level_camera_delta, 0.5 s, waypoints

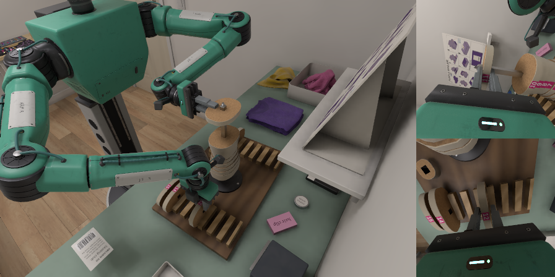R -70 681 413, 0 100 0, 82 1 -58, 24. L -13 426 579, 81 0 -58, 0 100 0, 15. Base. Camera 776, -5 69 73, 100 7 0

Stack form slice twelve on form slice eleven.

R500500500500500500500 L500573501500500500493 B500500500
